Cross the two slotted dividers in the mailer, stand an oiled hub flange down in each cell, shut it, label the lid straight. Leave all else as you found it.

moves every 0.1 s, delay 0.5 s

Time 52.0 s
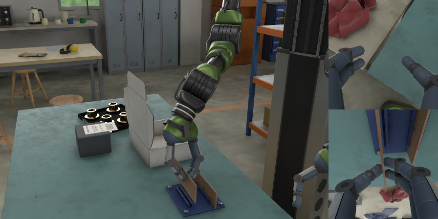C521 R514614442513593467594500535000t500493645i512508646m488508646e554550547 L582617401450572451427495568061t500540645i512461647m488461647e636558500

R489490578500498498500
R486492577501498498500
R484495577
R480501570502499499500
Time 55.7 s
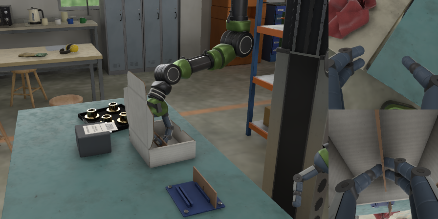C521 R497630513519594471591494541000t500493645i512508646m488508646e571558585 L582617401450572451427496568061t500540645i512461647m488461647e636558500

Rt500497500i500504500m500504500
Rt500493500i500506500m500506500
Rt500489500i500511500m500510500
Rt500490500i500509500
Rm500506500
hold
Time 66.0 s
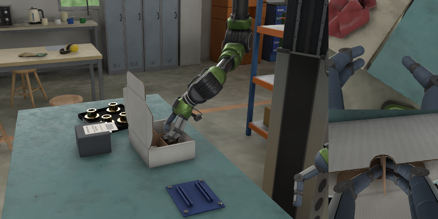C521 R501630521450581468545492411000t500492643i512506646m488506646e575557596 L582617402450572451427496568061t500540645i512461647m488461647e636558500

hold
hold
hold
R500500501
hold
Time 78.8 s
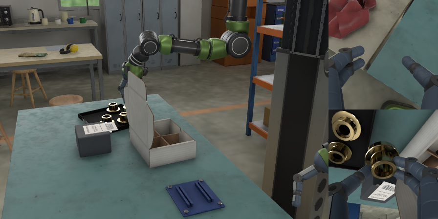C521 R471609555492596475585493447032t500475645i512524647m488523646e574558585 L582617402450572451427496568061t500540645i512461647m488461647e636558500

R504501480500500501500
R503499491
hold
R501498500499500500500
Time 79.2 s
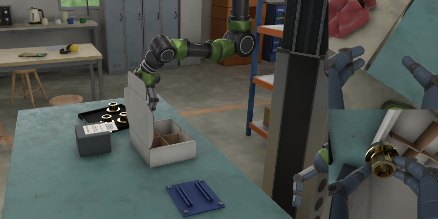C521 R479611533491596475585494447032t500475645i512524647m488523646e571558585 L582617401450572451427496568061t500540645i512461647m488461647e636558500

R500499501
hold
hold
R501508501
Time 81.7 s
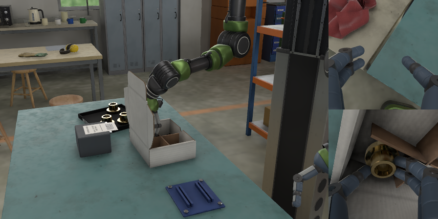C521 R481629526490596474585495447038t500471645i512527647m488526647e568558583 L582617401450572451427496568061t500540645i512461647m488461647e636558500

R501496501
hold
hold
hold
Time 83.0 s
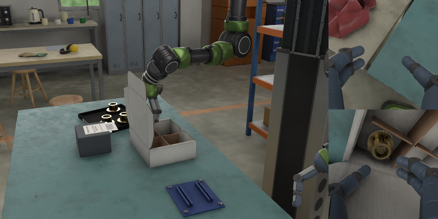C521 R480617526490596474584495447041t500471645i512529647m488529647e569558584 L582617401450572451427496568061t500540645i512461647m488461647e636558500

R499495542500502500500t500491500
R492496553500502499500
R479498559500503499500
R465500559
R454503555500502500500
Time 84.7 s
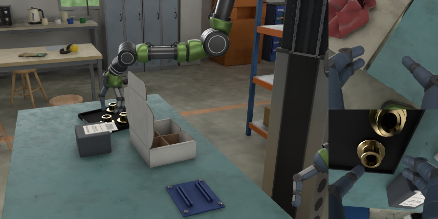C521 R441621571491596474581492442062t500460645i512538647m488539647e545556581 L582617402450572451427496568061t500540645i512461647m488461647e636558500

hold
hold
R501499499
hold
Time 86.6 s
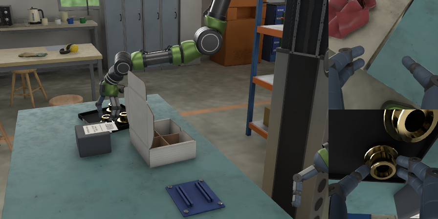C521 R439630572490596474580493441040t500470645i512528647m488528647e542555581 L582617402450572451427496568061t500540645i512461647m488461647e636558500

Rt500530488i500480492m500481492
Rt500530487i500477492m500478492
hold
Ri500477491
Rt500528488
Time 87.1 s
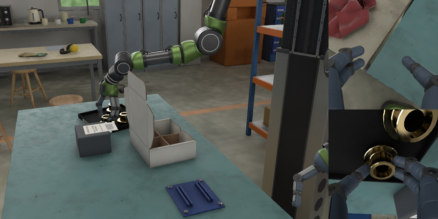C521 R439630572490596474580493441034t500472645i512523647m488523647e543555581 L582617402450572451427496568061t500540645i512461647m488461647e636558500

R501497501
hold
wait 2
R502485500
R506471498
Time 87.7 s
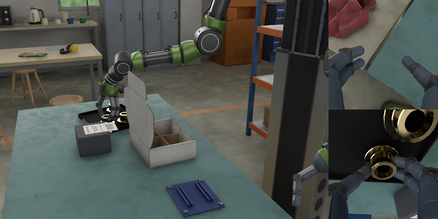C521 R439631572490596474580493441032t500474644i512523646m488523646e542555581 L582617402450572451427496568061t500540645i512461647m488461647e636558500

R518458492
R533450485500501499500
R547447479
R556448474
R564461469500501499500
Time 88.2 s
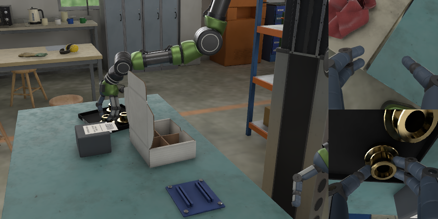C521 R439628572490596474580493441032t500474644i512523646m488523646e544555581 L582617402450572451427496568061t500540645i512461647m488461647e636558500

R567477464
R563495454500500498500
R554507444
R543512434500499499500
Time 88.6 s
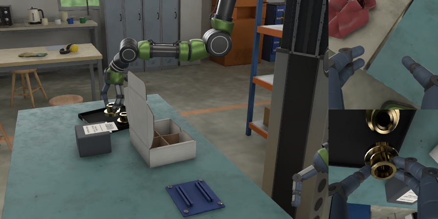C521 R450612567490596475580493440032t500474644i512523646m488523646e558558581 L582617402450572451427496568061t500540645i512461647m488461647e636558500

R534512428500499500500
R527510423
R523509422499499501500
R521507427
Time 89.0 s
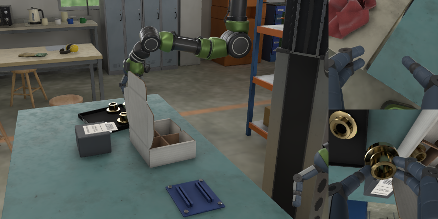C521 R472605554491596475579492440032t500474644i512523646m488523646e573558585 L582617402450572451427496568061t500540645i512461647m488461647e636558500

R519505435
R515503449
R510502463
R506501480499500500500t500528489i500476491m500477491
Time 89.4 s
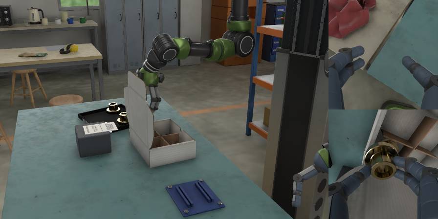C521 R483610529491597476580493440032t500474644i512523646m488523646e570558584 L582617401450572451427496568061t500540645i512461647m488461647e636558500

hold
hold
hold
hold
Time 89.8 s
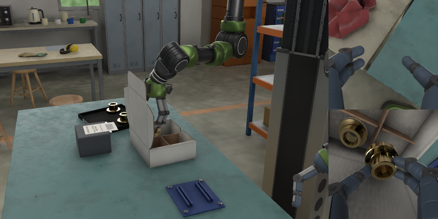C521 R489612507490596476580493441032t500474644i512523646m488523646e563558577 L582617401450572451427496568061t500540645i512461647m488461647e636558500

hold
hold
R500499501
hold
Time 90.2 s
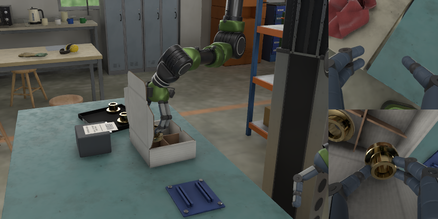C521 R490613504490596475580493441032t500474644i512523646m488523646e563558576 L582617401450572451427496568061t500540645i512461647m488461647e636558500

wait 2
R501508502
R501518503500499501500
R501528503
R501530502
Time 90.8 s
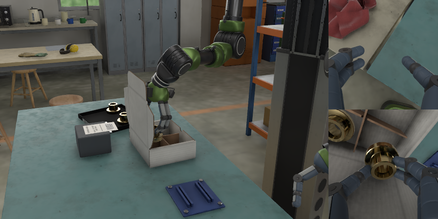C521 R490613504490596475580493441032t500474644i512523646m488523646e563558576 L582617401450572451427496568061t500540645i512461647m488461647e636558500

R500530501
R500527501
R501521501
R501515501
hold
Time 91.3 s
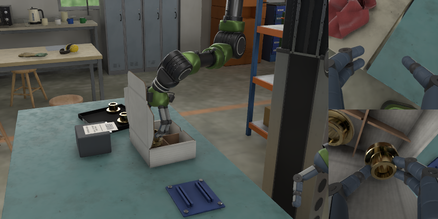C521 R490620504490596475581493441032t500474644i512523646m488523646e563558576 L582617401450572451427496568061t500540645i512461647m488461647e636558500

R501502501
hold
hold
R501500501t500514495i500488496m500488496
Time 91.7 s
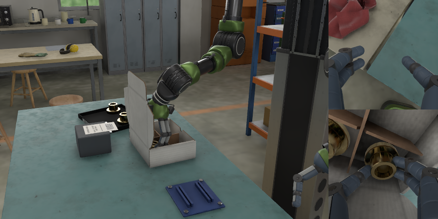C521 R490630504489596475581493441032t500474644i512523646m488523646e562558575 L582617401450572451427496568061t500540645i512461647m488461647e636558500

R501499501t500501500i500499500m500499500
R501496501t500499500i500501500m500501500
R501492501t500498500i500503500m500503500
R501483501
R501473501t500499500
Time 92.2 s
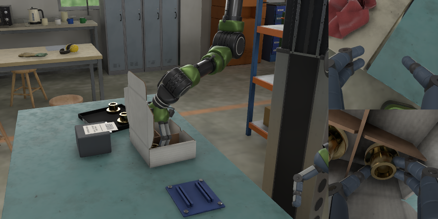C521 R490631504489596475581493441032t500474644i512523646m488523646e562558575 L582617401450572451427496568061t500540645i512461647m488461647e636558500

R501467501m500501500
R501467501t500501500i500502500m500503500
R500476501t500500501
R500487501i500502500
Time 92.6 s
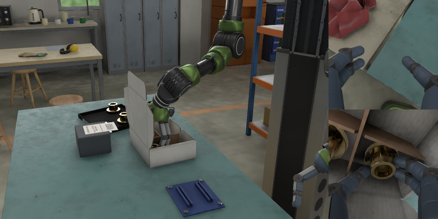C521 R490629504489596475581493441038t500471645i512526647m488525647e562558575 L582617401450572451427496568061t500540645i512461647m488461647e636558500

hold
Rt500499500
hold
hold
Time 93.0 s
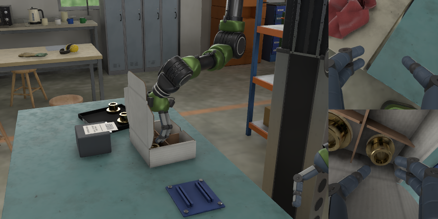C521 R490619504489596475581493441039t500471645i512527647m488527647e563558576 L582617401450572451427496568061t500540645i512461647m488461647e636558500

B497498495
B489494482
B477488464
B467483449
B462480441
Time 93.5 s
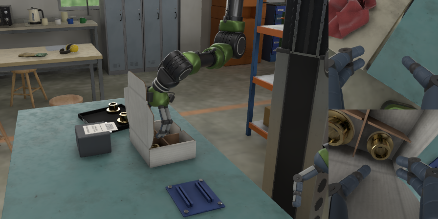C521 R490617504489596475581493441042t500470646i512529647m488529647e563558576 L582617401450572451427496568061t500540645i512461647m488461647e636558500

B462480441
B467483449
B477488464
B490495482
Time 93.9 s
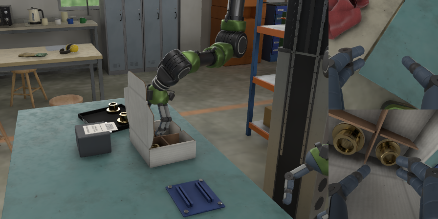C521 R490618519488596476576494435042t500470645i512529647m488529647e570558590 L574618410447572456432495573061t500540645i512461647m488461647e636558508

hold
hold
hold
hold
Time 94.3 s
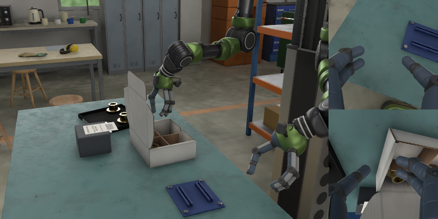C521 R495617559484596477565493424042t500470645i512529647m488529647e583558611 L560615437440571464445496583062t500540645i512461647m488461647e636558519

hold
R503498504499500500500
hold
hold
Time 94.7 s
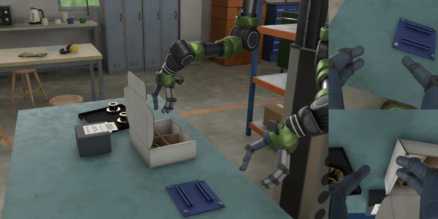C521 R495617559483596478563494423042t500470645i512529647m488529647e584558611 L558617437440572465446495584062t500540645i512461647m488461647e635558519

hold
hold
hold
R502499502
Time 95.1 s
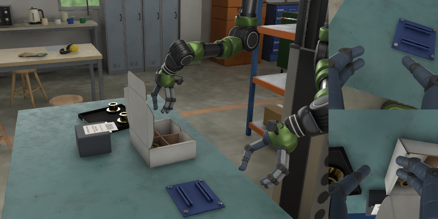C521 R495617561483596478563493423042t500470645i512529647m488529647e584558612 L559616438439571465446496584062t500540645i512461647m488461647e636558520

R498499505t500493500i500507500m500507500
R488499513500499500500t500490500i500510500m500510500
R476499523500498499500i500509500
R463498535501496498500
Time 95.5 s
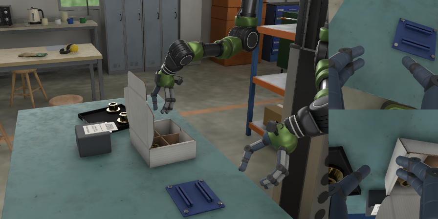C521 R495617560484596478563493423042t500470645i512529647m488529647e584558612 L558617437440572465446496584062t500540645i512461647m488461647e636558519

R454498544502494497500
R447497551504490495500
R443498554505488494500
R441501555505487494500
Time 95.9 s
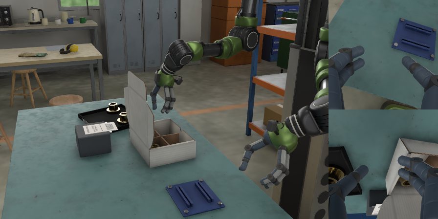C521 R493617562484596478564493423056t500463646i512536647m488536647e583558611 L558617438439572465446496584062t500540645i512461647m488461647e636558519

R442504555505488495500
R442507555504489496500
R445507554504490496500
R449507550503491497500
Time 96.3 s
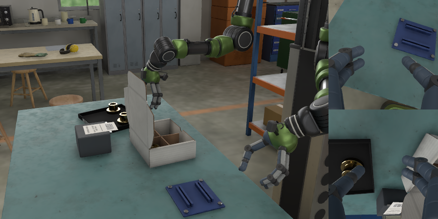C521 R477617577491597479570491429061t500460645i512539647m488538646e571556609 L558617438439572465446496584062t500540645i512461647m488461647e636558519

R457506542503493498500
R468505531502495499500
R479502521501497499500
R490500511
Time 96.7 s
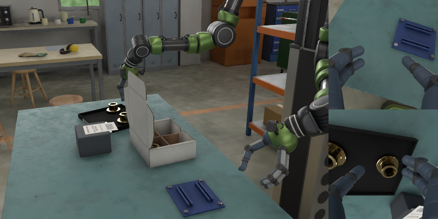C521 R456619596500599483579490439061t500460645i512539647m488538646e551550610 L558617438439572465446496584062t500540645i512461647m488461647e636558520

hold
hold
hold
hold
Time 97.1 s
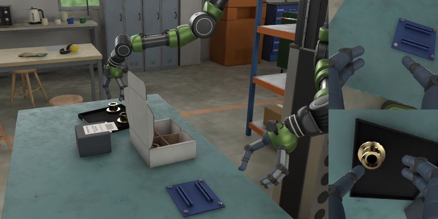C521 R441621609505599486583488446061t500460645i512539647m488538646e536541613 L558617438439572465446496584062t500540645i512461647m488461647e636558520

hold
hold
hold
R501499499
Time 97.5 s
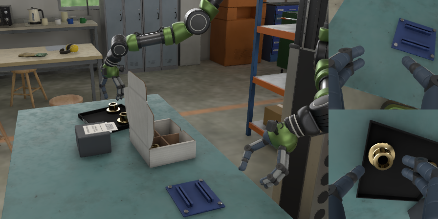C521 R439621611505599486584488446061t500460645i512539647m488538646e534540614 L558617438439572465446496584062t500540645i512461647m488461647e636558520

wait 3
R502510498501499500500t500505500i500495500m500495500
R502519496
R502524495t500505500i500495500m500495500
R501521497t500505500i500495500m500495500
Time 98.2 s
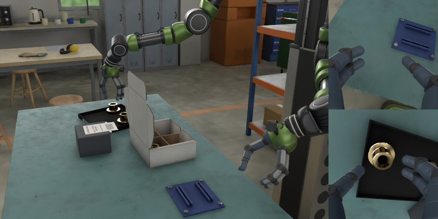C521 R439621611505599486583488446061t500460645i512539647m488538646e534540614 L558617438439572465446496584062t500540645i512461647m488461647e636558520

R502514499t500505500i500495500m500495500
Rt500505500i500495500m500495500
Rt500505500i500495500m500495500
Rt500505500i500495500m500495500
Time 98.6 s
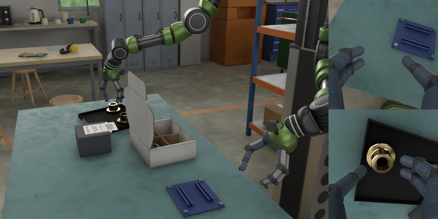C521 R439626610506599487584488447053t500464645i512534647m488534647e532538613 L558617438439572465446496584062t500540645i512461647m488461647e636558520

Rt500501500i500495500m500495500
Rt500499500i500495500m500495500
Ri500495500m500499500
Rt500507498i500497499m500496499
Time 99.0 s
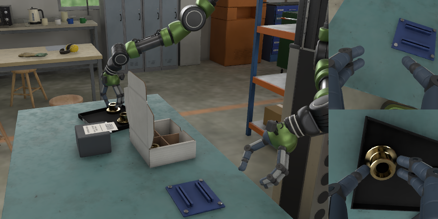C521 R440630609506599487584488447042t500470646i512529647m488529647e530536613 L558617438439572465446496584062t500540645i512461647m488461647e636558520

Rt500519494i500489496m500488496
Rt500529489i500481493m500480493
Rt500530488i500478492m500478492
Rm500478492
Rt500523492i500482494m500482494
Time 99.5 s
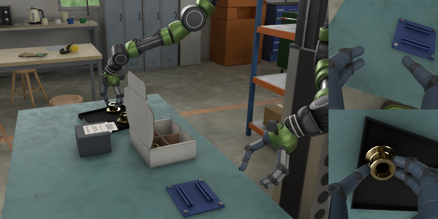C521 R440630609506599487584489447036t500471646i512524647m488524647e530536613 L558617438439572465446496584062t500540645i512461647m488461647e636558520

Rt500519493i500484495m500484495
hold
R501497501
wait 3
R503485498
